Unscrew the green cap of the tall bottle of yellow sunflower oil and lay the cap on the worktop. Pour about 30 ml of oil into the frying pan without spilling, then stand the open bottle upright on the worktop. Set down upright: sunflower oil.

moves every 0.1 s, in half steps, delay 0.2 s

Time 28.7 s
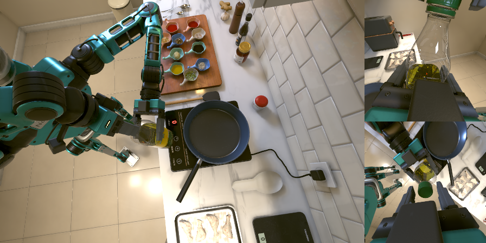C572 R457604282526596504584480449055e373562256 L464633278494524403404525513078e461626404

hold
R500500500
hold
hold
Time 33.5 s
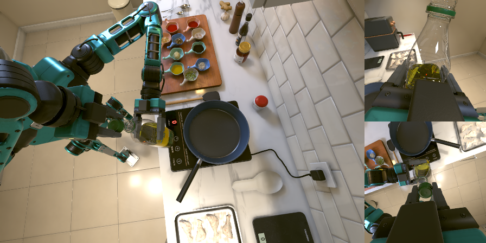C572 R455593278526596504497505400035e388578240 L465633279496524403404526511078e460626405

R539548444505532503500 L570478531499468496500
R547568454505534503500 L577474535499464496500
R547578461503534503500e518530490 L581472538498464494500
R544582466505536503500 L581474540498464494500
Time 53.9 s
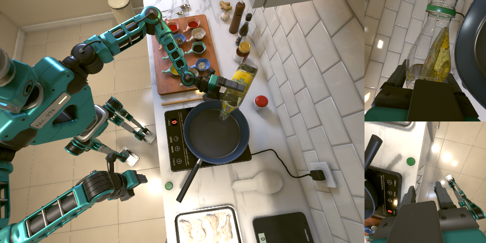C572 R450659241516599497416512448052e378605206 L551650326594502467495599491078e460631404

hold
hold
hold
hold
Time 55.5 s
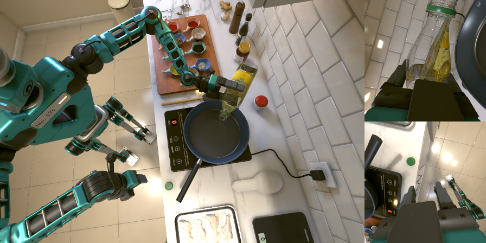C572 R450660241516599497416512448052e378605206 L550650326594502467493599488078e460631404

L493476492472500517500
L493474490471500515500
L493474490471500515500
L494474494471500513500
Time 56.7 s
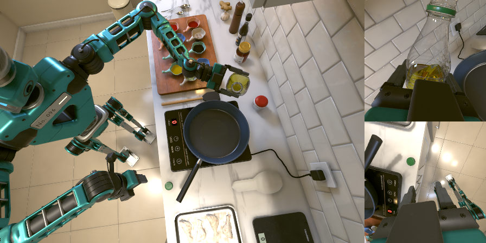C572 R450659241516599497416512448052e378606206 L553643334594511469469560426078e457628409

L522516566469486509500
L523516570469486509500
L524516572470488511500
L525518574470488511500
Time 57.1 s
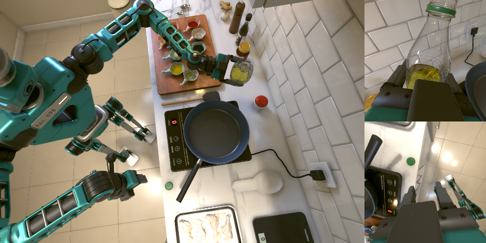C572 R450659241516599497416512448052e378606206 L558647349596512476473537411078e453628412

L525520576472486511500
L524522572474488510500
L521522563477490507500
L513526544485492505500
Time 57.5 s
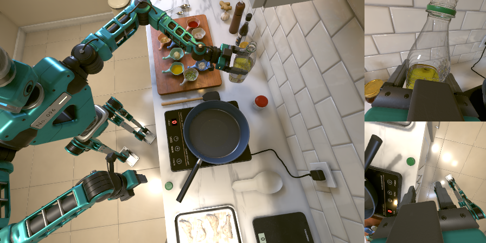C572 R450659241516599497416512448052e378606206 L565653368597516482480510403078e450627415

L506528525490494503500
L502526512
L499522504
L498516499498500501500
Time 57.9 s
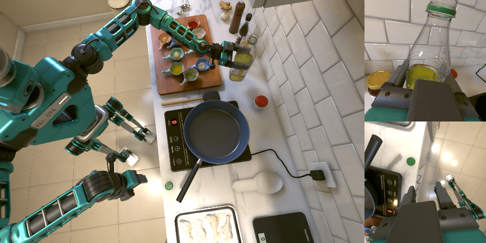C572 R450659241516599497416512448052e378606206 L567659375597517485484501401078e450628414

L499508498
hold
hold
hold
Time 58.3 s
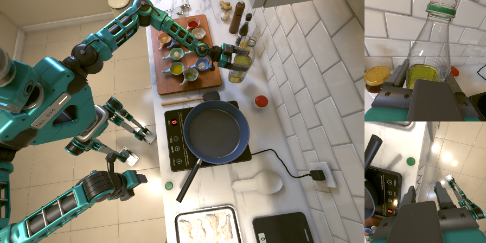C572 R450659241516599497416512448052e378606206 L567662375597517484484500401078e451628414

L498500501500500500516
hold
hold
hold
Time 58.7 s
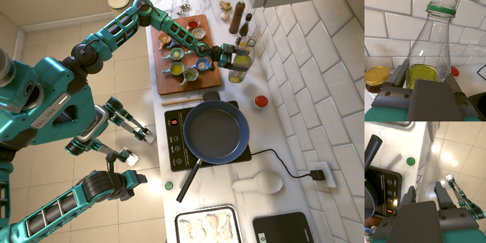C572 R450659241516599497416512448052e378606206 L567662375597517484484500401079e451628414

hold
hold
L492500500
L478498503
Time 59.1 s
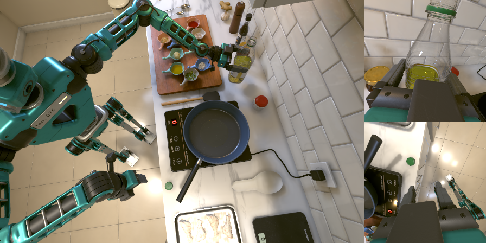C572 R450659241516599497416512448052e378606206 L567662375597517485484500401094e451628414

L462496507
Re500500500 L445494511e457492532
L430484511
L422470513
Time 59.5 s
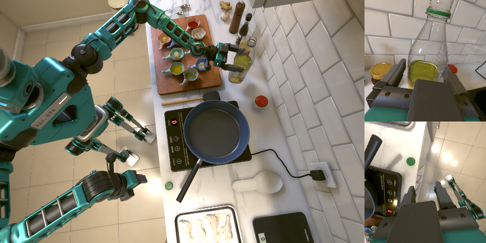C572 R450659241516599497416512448052e378606206 L561661376597517485484500401094e448627416

L417462515
L412456514
L420458512
L440466510
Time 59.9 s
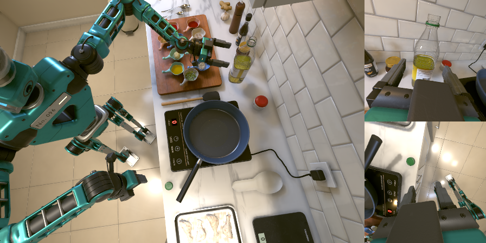C572 R450659241516599497416512448052e378606206 L543655379597517485484500401094e433623425

L464478507
L486492502
hold
hold
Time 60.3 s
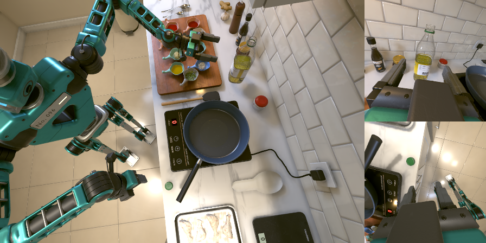C572 R450659241516599497416512448052e378606206 L531649380597517485484500401094e420618429

hold
hold
hold
L502500499
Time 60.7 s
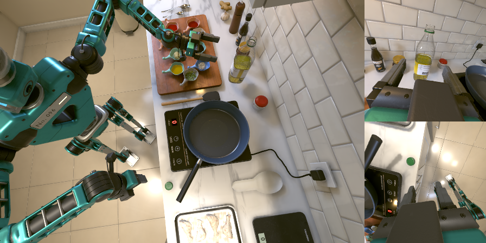C572 R450659241516599497416512448052e378606206 L531649380597517485484500401094e420619429

hold
hold
hold
hold
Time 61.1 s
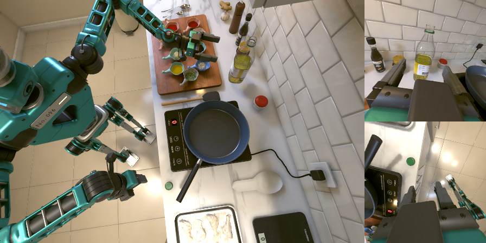C572 R450659241516599497416512448052e378606206 L531649380597517485484500401094e420619429

hold
hold
hold
hold
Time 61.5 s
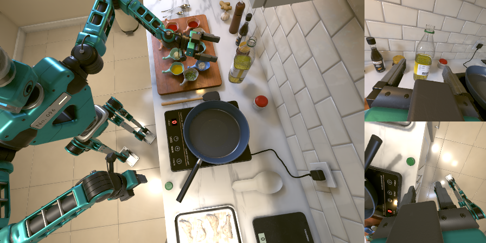C572 R450659241516599497416512448052e378606206 L531649380597517484484500401094e420619429

hold
hold
hold
hold
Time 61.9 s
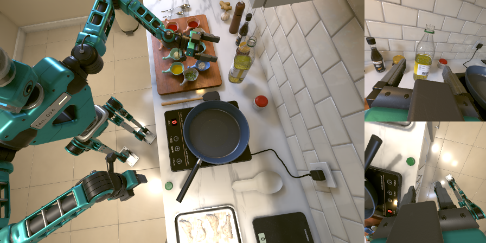C572 R450659241516599497416512448052e378606206 L531649380597517484484500401094e420619429

hold
hold
hold
hold
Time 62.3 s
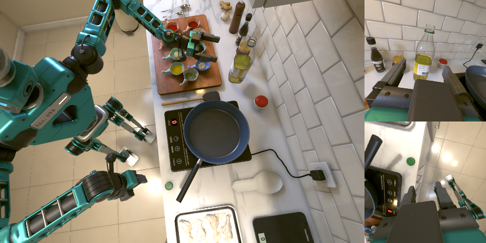C572 R450659241516599497416512448052e378606206 L531649380597517484484500401094e420619429

done
